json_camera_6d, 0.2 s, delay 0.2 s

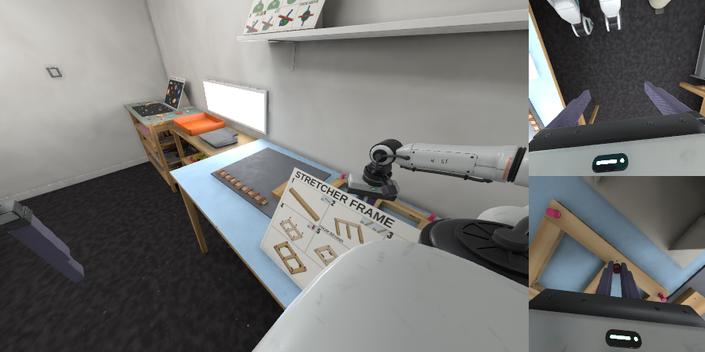R 325 149 617, 0 82 57, -95 -17 25, 17. L -331 170 221, 0 82 57, -71 41 -58, 128. Base. Head -45 35. Camera 1353, 0 -82 -57
{"right": {"position": [0.325, 0.149, 0.617], "rotation": [-0.304, 0.547, -0.780, -0.953, -0.172, 0.251], "gripper": 0.017}, "left": {"position": [-0.331, 0.170, 0.221], "rotation": [0.706, 0.407, -0.579, -0.708, 0.405, -0.579], "gripper": 0.128}, "base": [0.000, 0.000, 0.000], "head": [-0.784, 0.611]}

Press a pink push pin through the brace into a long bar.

{"right": {"position": [0.324, 0.165, 0.627], "rotation": [-0.304, 0.546, -0.780, -0.953, -0.171, 0.252], "gripper": 0.000}, "left": {"position": [-0.331, 0.170, 0.221], "rotation": [0.706, 0.407, -0.579, -0.708, 0.405, -0.579], "gripper": 0.128}, "base": [0.000, 0.000, 0.000], "head": [-0.783, 0.611]}
